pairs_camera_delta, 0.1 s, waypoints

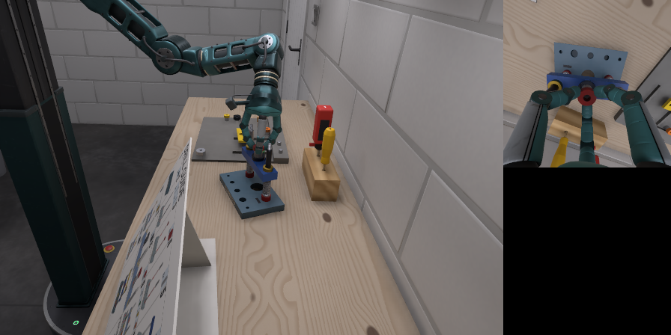R 20 -58 884, -9 88 46, 3 -46 89, 23, tips 0 -20 152, 18 10 152, -17 10 152. Base. Camera 547, 4 -86 -51

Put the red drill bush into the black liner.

position x=-2 y=-1 z=+2 rotation rx=+4.2 ry=-0.1 rz=+0.5 grip=-14 thumb thumb_x=+0 thumb_y=+11 thumb_z=-5 index index_x=-10 index_y=-10 index_z=-6 middle middle_x=+12 middle_y=-10 middle_z=-7 | base forward=+0 left=+0 turn_left=+0.0
